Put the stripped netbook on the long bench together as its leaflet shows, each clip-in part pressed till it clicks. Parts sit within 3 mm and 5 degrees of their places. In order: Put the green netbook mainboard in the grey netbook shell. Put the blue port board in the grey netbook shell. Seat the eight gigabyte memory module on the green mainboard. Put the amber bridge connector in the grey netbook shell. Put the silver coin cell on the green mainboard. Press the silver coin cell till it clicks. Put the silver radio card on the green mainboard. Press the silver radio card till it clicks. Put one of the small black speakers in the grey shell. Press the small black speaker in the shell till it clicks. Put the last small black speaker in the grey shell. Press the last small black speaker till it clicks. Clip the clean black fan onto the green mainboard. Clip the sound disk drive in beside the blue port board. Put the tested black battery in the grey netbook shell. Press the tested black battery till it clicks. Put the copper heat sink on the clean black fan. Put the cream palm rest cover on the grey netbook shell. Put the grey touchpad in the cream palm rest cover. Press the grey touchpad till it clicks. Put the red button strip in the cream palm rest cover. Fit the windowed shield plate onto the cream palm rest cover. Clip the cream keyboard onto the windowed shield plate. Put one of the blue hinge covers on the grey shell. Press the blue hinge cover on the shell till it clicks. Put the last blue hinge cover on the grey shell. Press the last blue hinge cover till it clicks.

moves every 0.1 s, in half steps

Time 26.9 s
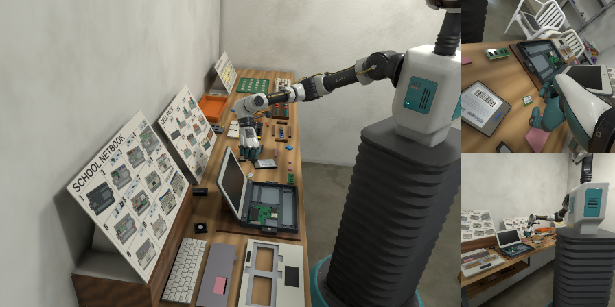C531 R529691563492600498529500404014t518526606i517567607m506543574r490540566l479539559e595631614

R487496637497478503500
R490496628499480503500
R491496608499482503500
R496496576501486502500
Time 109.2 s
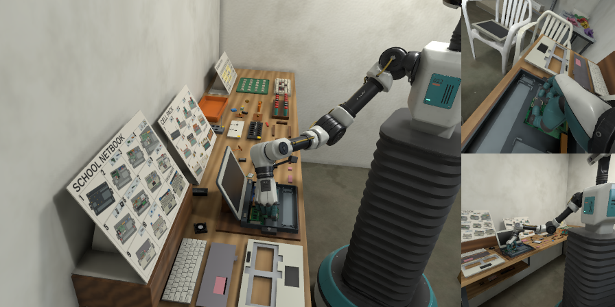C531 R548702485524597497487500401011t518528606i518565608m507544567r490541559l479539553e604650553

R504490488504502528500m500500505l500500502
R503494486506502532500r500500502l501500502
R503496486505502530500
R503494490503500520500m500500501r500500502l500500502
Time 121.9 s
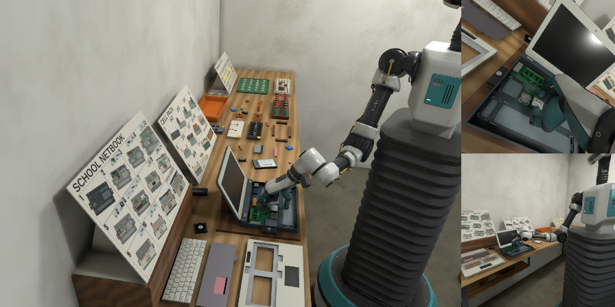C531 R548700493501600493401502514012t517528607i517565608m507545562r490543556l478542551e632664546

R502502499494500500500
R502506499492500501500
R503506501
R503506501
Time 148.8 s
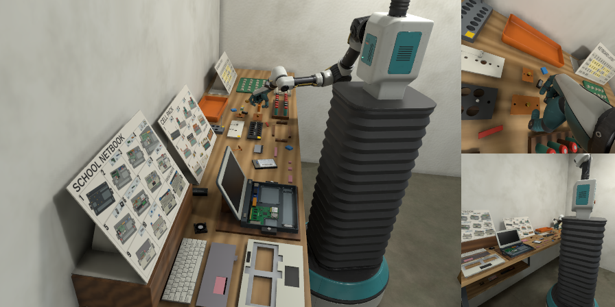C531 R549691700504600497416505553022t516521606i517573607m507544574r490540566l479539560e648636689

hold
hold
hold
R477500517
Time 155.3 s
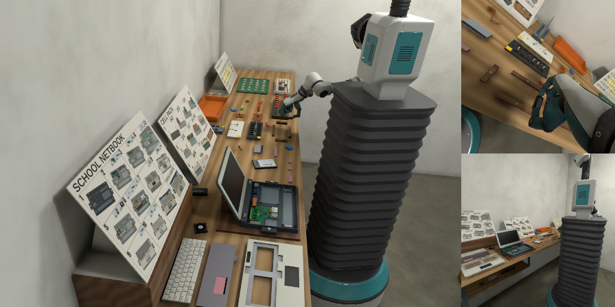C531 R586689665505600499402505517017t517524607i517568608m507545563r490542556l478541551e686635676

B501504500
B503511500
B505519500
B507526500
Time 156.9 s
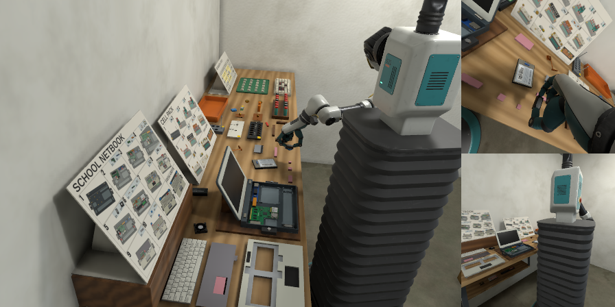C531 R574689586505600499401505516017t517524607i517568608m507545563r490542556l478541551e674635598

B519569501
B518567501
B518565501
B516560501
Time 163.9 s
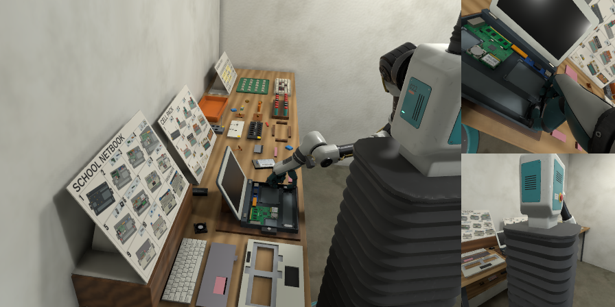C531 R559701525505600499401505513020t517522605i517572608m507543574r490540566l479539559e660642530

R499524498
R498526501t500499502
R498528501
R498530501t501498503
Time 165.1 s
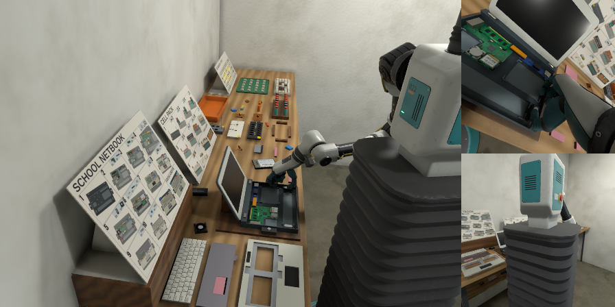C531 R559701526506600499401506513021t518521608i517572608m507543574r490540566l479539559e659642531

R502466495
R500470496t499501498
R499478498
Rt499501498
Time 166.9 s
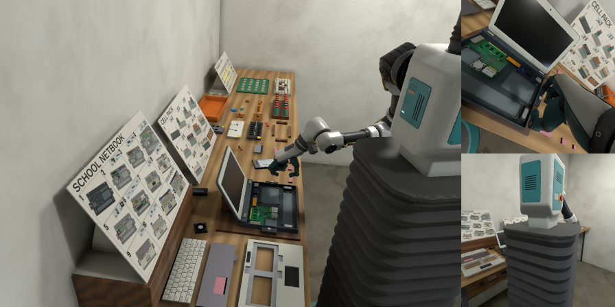C531 R559688525505600499401505513022t517521608i516573609m507543574r490540566l479539559e660638538

Rt501473515i499526513
Rt498473507i501520505
Ri501511500
Rt498492499i501506499
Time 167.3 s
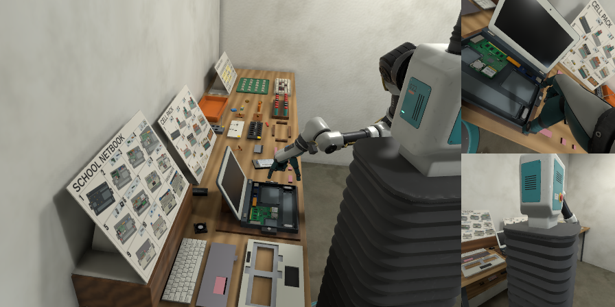C531 R559688526505600499401505513067t516490624i515603624m507543574r490540566l479539559e660638538

Ri500503499
hold
R498498501504502500500t500515502i500489502
R498494505508504499500t500516502i500488501
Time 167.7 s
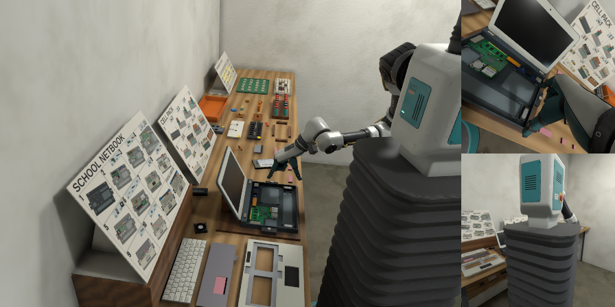C531 R559688526505600500401505514066t515490623i515600626m507543574r490540566l479539559e660638538

R498492511518510497500i500490500
R499492520528516496500t500506500
R500496528537520495500i500493499
R499498532544524492500t499502498i499490500
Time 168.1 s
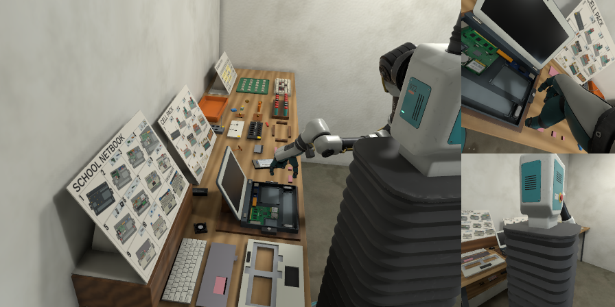C531 R559687530507599515403504523046t516505625i515588626m507543574r490540566l479539559e659644527

R499500532543524490500t500508500i500496500
R500500528539520490500t500509500i500496500
R499498522528514494500t500502500i500497500
R500498511516508496500t500506499i501489499m500500498r500500498l500500498
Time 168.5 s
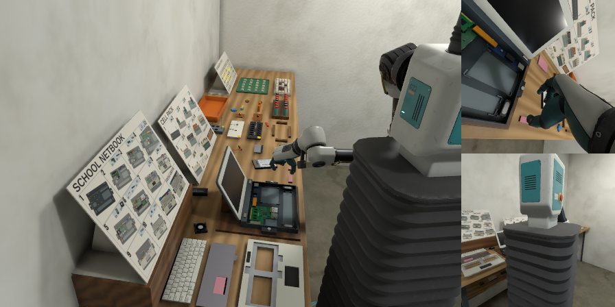C531 R560687537516592536407502536035t515512625i515581626m507543574r490540566l479539559e654649514

Rt500500499i500498500m499500500r500500501l501500500
Rt500509499i500493499m500500499r500500499l500500499
Rt500500501i500504500m500500501r500500501l500500501
Ri500504500 B500500501
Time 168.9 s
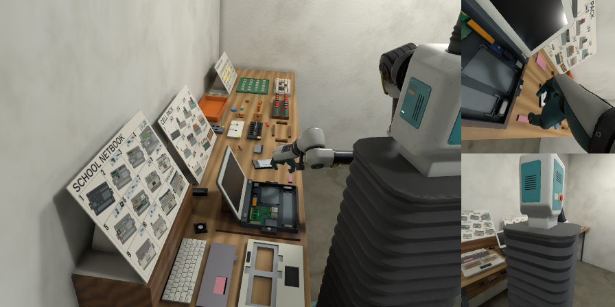C531 R560686537517591538407501538026t515517624i515574625m506543573r490540565l479539559e653649513

Rt500497500 B501504508
B502510521
B502517536
B503523550
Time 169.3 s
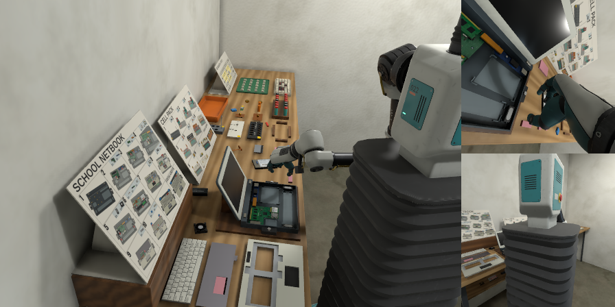C531 R555687530515591539405501533032t515514624i515579625m506543574r490540566l478539559e650649509

B503529561
B504533570
B504535575
B504535577
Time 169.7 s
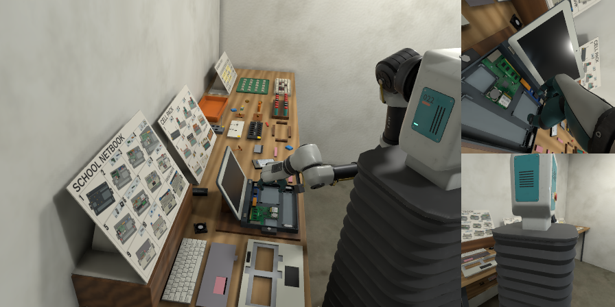C531 R543686499507591541401501514032t515514624i515579625m506543574r490540566l478539559e640649498

B503535575
B503532569
B503528560
B503522548
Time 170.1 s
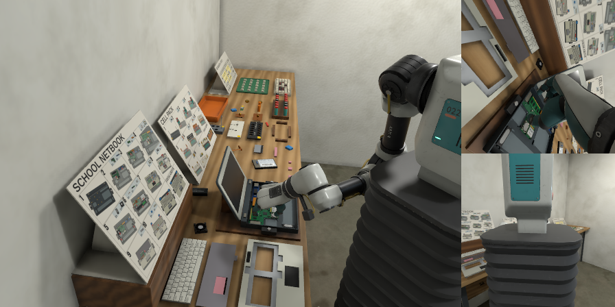C531 R537686466499591542400501494032t515514624i515579625m506543574r490540566l478539559e632649485

B503516535
B502509520
hold
hold
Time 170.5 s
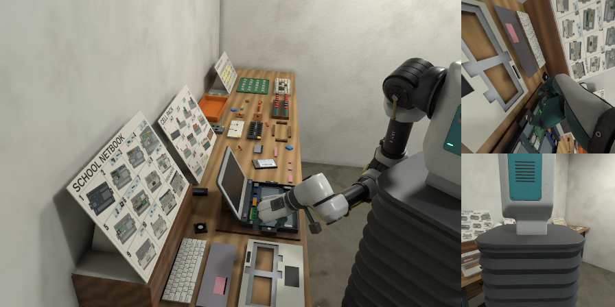C531 R537686455496591542401501487032t515514624i515579625m506543574r490540566l478539559e630649480

hold
hold
hold
hold
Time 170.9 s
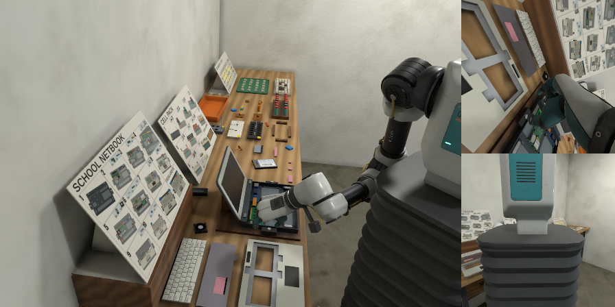C531 R537687455496591542401501487032t515514624i515579625m506543574r490540566l478539559e630649480

hold
hold
hold
R505472502
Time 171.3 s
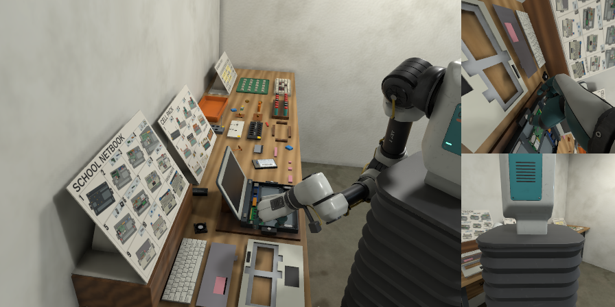C531 R537686455496591542401501487032t515514624i515579625m506543574r490540566l478539559e630649480

R509444507500498500500
R502412516
R485402523
R446410527
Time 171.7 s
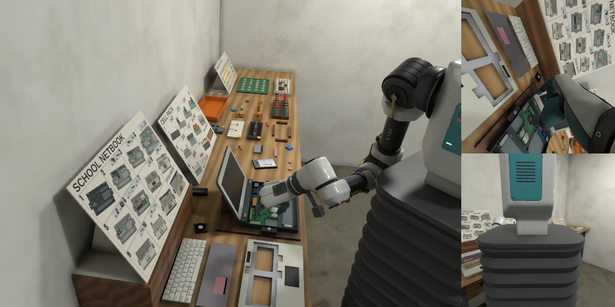C531 R537676458495591541401501486032t515514624i515579625m506543574r490540566l478539559e626648486

R407432526
R381450525
R376456523
R378456522
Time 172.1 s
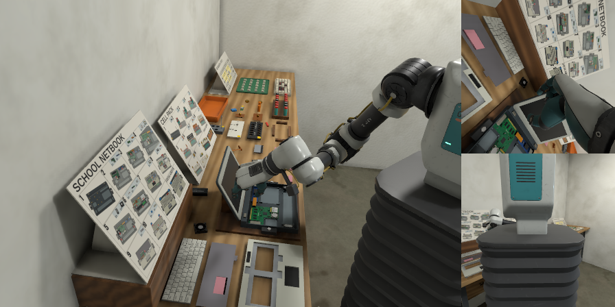C531 R517663464496591542401502486032t515514624i515579625m506543574r490540566l478539559e597637503

R380458521
R382458521
R390464520
R408478517
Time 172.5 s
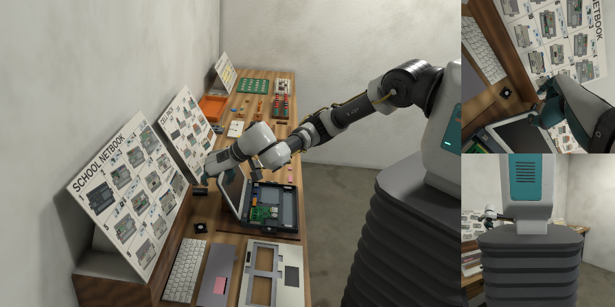C531 R498656468496591542401502487032t515514624i515579625m506543574r490540566l478539559e578627506

R434496512
R463504505
hold
hold
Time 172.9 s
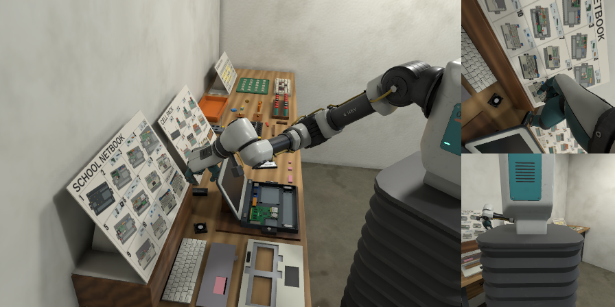C531 R486655470496591542401502487032t515514624i515579625m506543574r490540566l478539559e574627502

hold
hold
hold
R496522500
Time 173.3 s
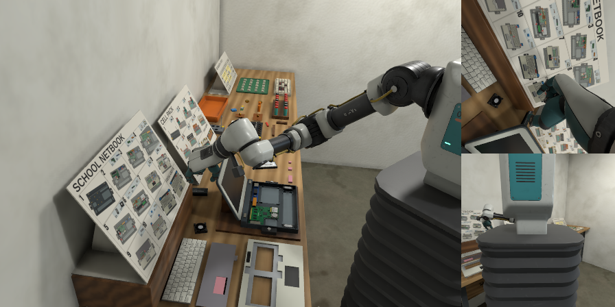C531 R486655470496591542401501486032t515514624i515579625m506543574r490540566l478539559e574627502

R492548501
R492584501
R497602499
R502614499
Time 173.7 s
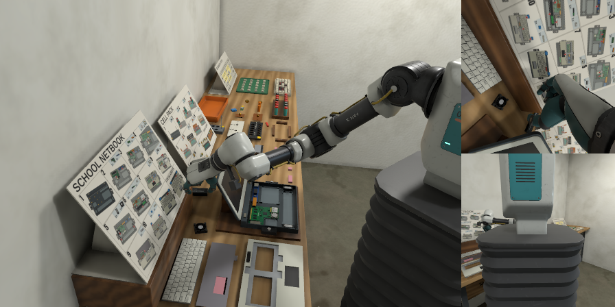C531 R484669471496591542401502487032t515514624i515579625m506543574r490540566l478539559e578634496

R504612499
R502594499
R501570497
R501536497
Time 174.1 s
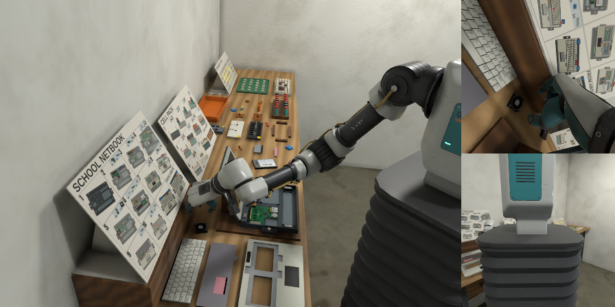C531 R484688471496591542401502487032t515514624i515579625m506543574r490540566l478539559e583641488

R501514497
hold
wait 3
R502496499
hold
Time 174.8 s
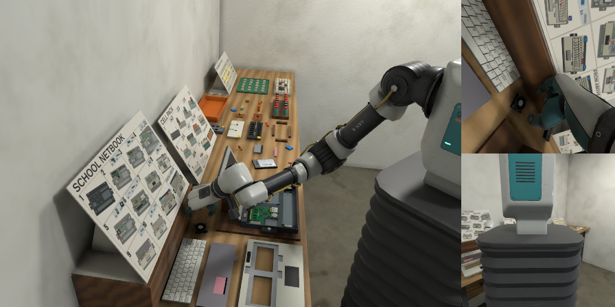C531 R484690471496591542401501486032t515514624i515579625m506543574r490540566l478539559e584642487

R503494501
hold
R502496499
hold
hold
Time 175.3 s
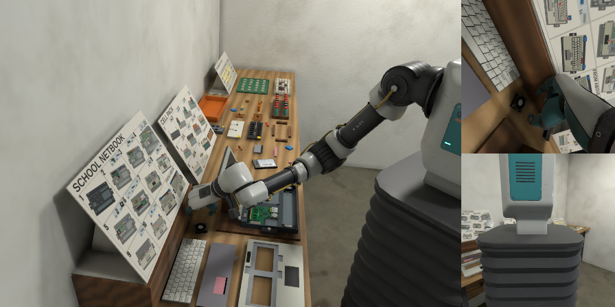C531 R485690471496591542401501486032t515514624i515579625m506543574r490540566l478539559e584641488

R501512497
R503530497
R503548497
R503554497
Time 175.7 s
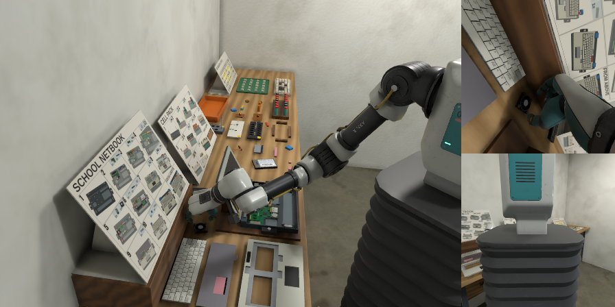C531 R485696471496591542401502487032t515514624i515579625m506543574r490540566l478539559e585643485

R501550497
R501538497500500500500
R501518497
hold
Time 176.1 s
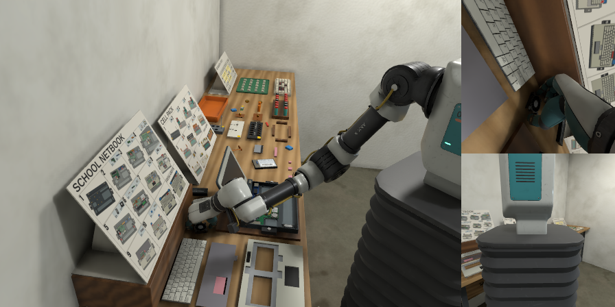C531 R485703470496591542401502487032t515514624i515579625m506543574r490540566l478539559e585644481

R504498499
hold
R502498499
hold
hold
R500500500i500499500
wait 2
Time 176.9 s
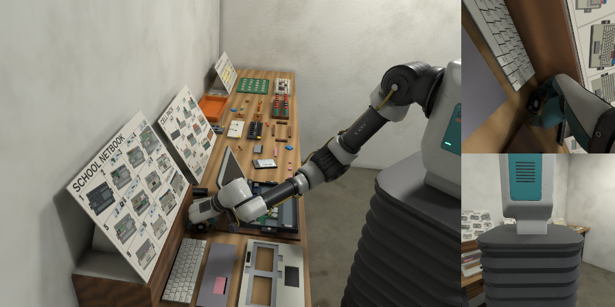C531 R485703470495591541401501486032t515514624i515579625m506543574r490540566l478539559e585644481

hold
Rt500505500i500495500
hold
Rt500505500
Rt500504500i501495500
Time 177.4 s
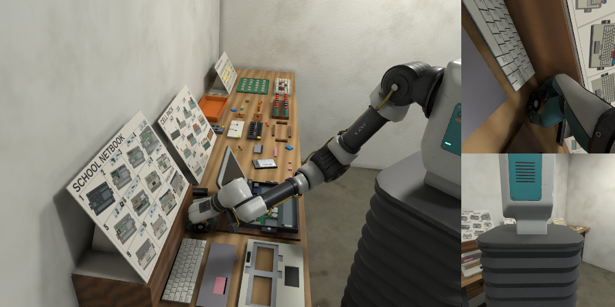C531 R485703470495591541401501486026t515519624i514576625m506543574r490540566l478539559e585644481

hold
Rt500503500i501495500
Ri501496500
Rt500509499i501490499m500500498r500500498l501500498
Rt501515497i502484497m500500497r500500497
Rt501515496i502483496m500500497r500500497l501500497
Rt501517496i502481496m500500497r500500497
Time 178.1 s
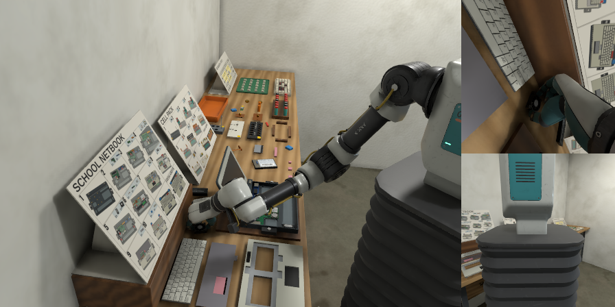C531 R484703470495591542401501486021t515522624i515574625m506543571r490540563l479539557e585644481

Rm500500497r500500497l501500498
Rm500500497r500500497l500500498
Rm500500497r500500497l500500498
hold
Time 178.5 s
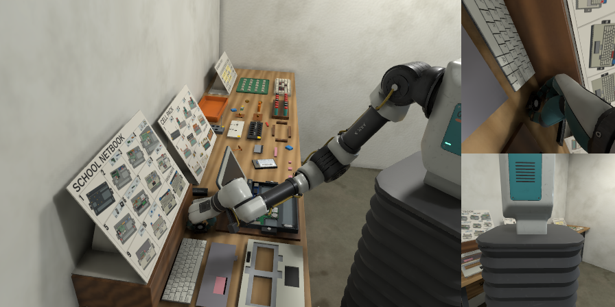C531 R485703470495591541401501486021t515522624i514574625m506543567r490540559l479539554e585644481

Rm500500497r500501497l500501498
hold
R502496499
R502478499m500501498r500501499l500501499
R502454499
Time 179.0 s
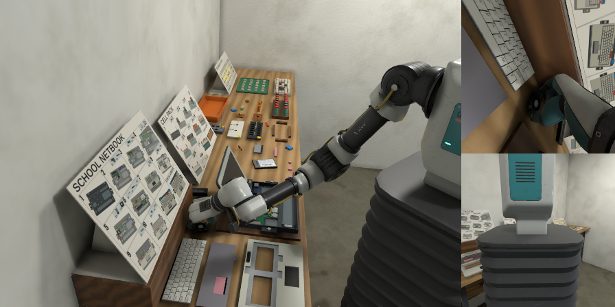C531 R485702471496591541401502487021t515522624i514573625m506544564r490541557l479541552e585644482

R499418498t500512498i502487498r499501499l500501499
R499392498t500507499i502492499m500501499r499501499
R499372498t500508499i502491499r499502499
R499364498t500511498i501489498
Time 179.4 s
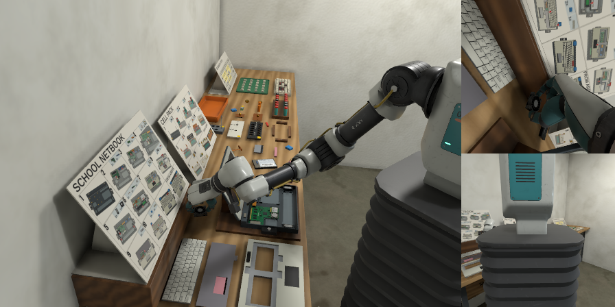C531 R484682470495591541401501486023t515521624i515574626m506545562r490543556l478542551e583640490

R501360497t500513498i501487498r500501500
R501360497t501514497i502485497
R501360497t501516496i502484496
R506368500500502500500t502517496i502482496
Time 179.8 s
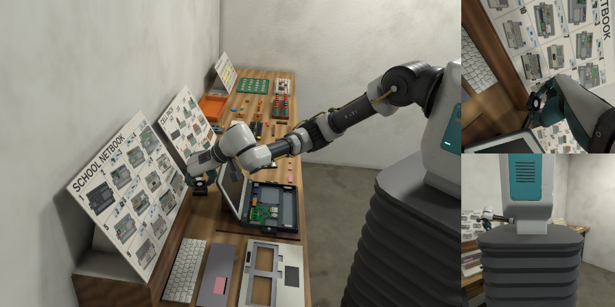C531 R485656470495591541401501486022t515521624i515573625m506545562r490543556l478542551e575630500

R531402503500506500500t502518496
R562448505500510500500
R589510505501514497500
R603552507501516497500
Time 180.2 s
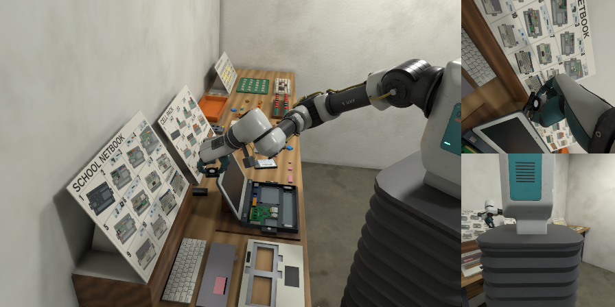C531 R494648471497591542400501491022t515521624i515573625m506545562r490543556l478542551e573615513

R607578507499516498500
R607584507500516500500
R605584508500516500500
R605584508500516500500t501516497i502484497
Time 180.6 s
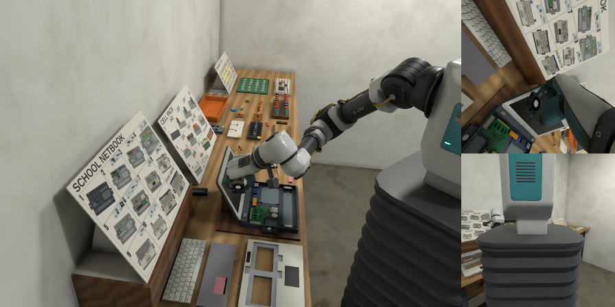C531 R514663473502591542400501502022t515521624i515573625m506545562r490543556l478542551e590625514

R605582508502516499500t501511498i501490498
R605582506502516499500t501508499i501492499
R601584507501516497500m500500501
R592582506500514500500
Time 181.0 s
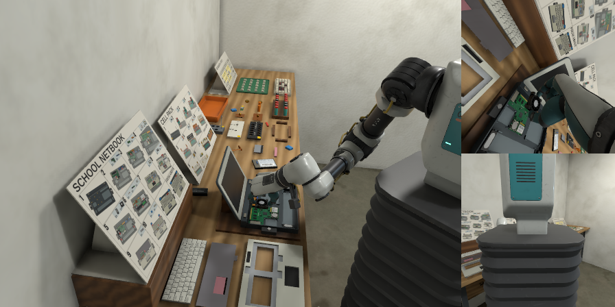C531 R536681476507591541401501514023t515521624i515574626m506545563r490543556l478542551e615638505

R568572505500510500500
R543560501
R516536498
R506516498499502498500
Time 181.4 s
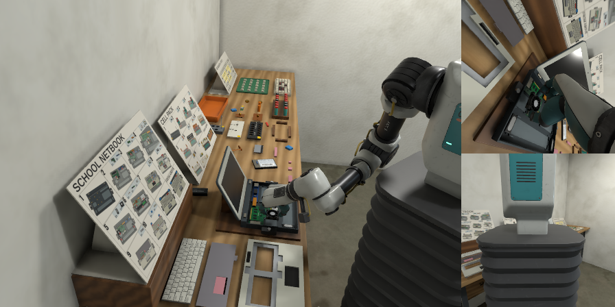C531 R544691476508591541401501517023t515521624i515574626m506545563r490543556l478542551e629641499

R499500496
hold
hold
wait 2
R499496496
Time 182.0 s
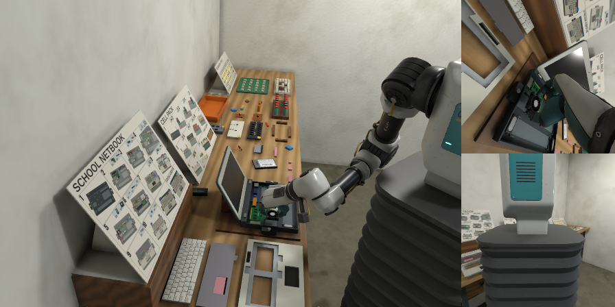C531 R544691476509591541402502518023t515521624i515574626m506545563r490543556l478542551e629641499

hold
hold
R499498496
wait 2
R499510496504500500500
R499522496509502501500
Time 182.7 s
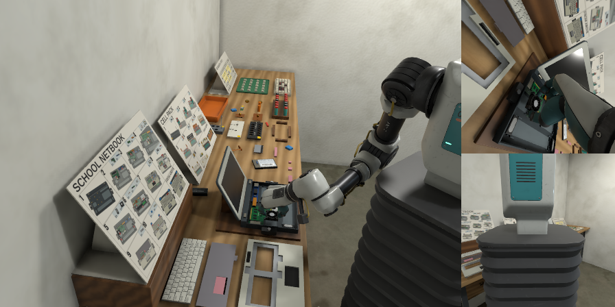C531 R544693476509590542402501518023t515521624i515574626m506545563r490543556l478542551e629641498

R499530496
R499526498
R499516498
hold
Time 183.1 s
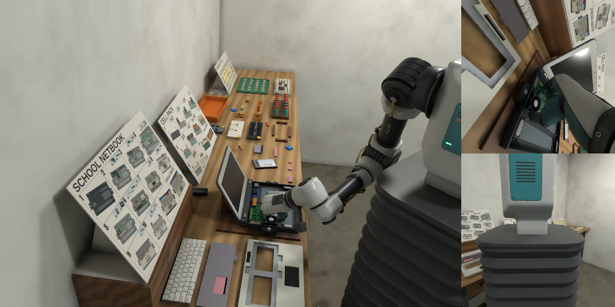C531 R543697476509589544402501518023t515521624i515574626m506545563r490543556l478542551e630644494

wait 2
R501498497
R501500497502500499500
R501504497504502499500
R499506496
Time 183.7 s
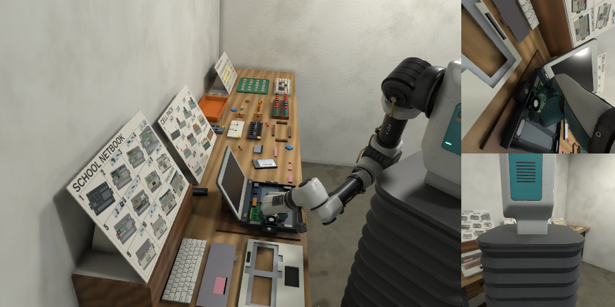C531 R544698476509589545402501519023t515521624i515574626m506545563r490543556l478542551e630644493

R499506496
R499506498
R502506499t499508499
R499498498t500511498i502490498
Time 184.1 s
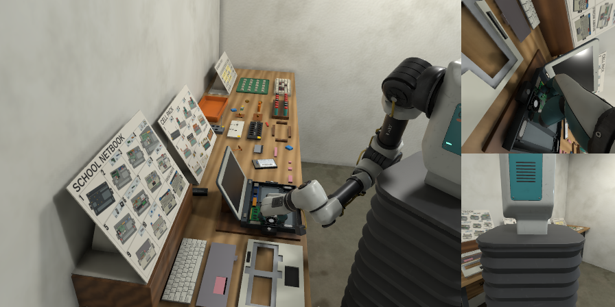C531 R544699476509589546402500519023t516521625i514573626m506545563r490543556l478542551e630644492

hold
R499496498t500510498
hold
hold
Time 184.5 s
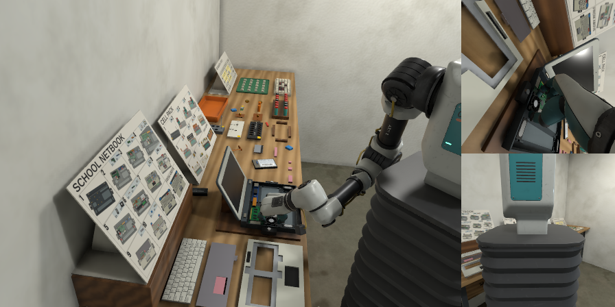C531 R543698476510589545402501519023t515521625i515573625m506545563r490543556l478542551e630644492

hold
Rt500506499i500495499
Rt500501500i500499500
Rt500498500i500502500
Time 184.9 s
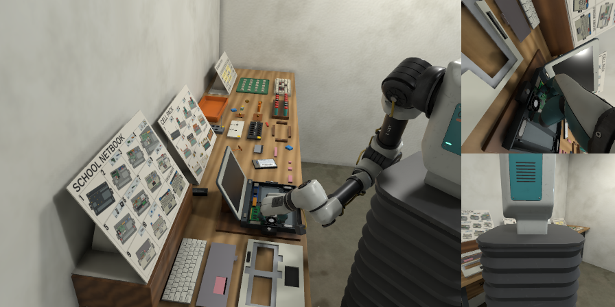C531 R544698476510589545402501519024t515520624i515574625m506545563r490543556l478542551e630644492

R499498498t500496500i500504500
Rt500496500
Ri500502500m500500501r500499501l500500501
Rm500499505r500498503l501498503
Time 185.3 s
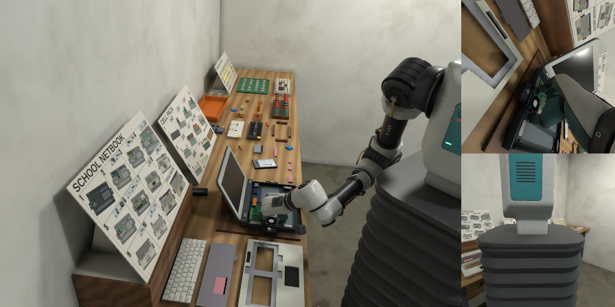C531 R544698476510589545402501519030t515516625i515578625m506545564r490543556l478542551e630644492

Rm500499505r500498504
R499492498497500499500m500499505r500498503l501498503
R500482500494500500500r500500502l500500502
R501478502488498502500m500500502r500500502l500500502
